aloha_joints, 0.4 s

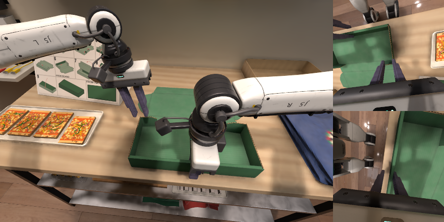R joints 95 25 -96 119 -88 84 4, 339 -52 44, 1 0 -100, 100 0 1, 30. L joints 97 37 -89 97 -80 86 -120, 481 123 111, 3 -16 -99, 0 99 -16, 27. Torso joints 334. Base. Head 5 45. Camera 151 8 455, 70 6 -71, 9 -100 0
[1.696, 0.645, -1.557, 1.686, -1.404, 1.499, -2.097, 0.21, 1.661, 0.432, -1.679, 2.081, -1.539, 1.466, 0.074, 0.24, 0.334, 0.000, 0.000, 0.000, 0.088, 0.786]

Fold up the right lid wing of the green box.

[1.654, 0.409, -1.604, 1.225, -1.503, 1.505, -2.323, 0.83, 1.715, 0.451, -1.617, 2.081, -1.450, 1.518, 0.054, 0.23, 0.334, 0.000, 0.000, 0.000, 0.089, 0.786]
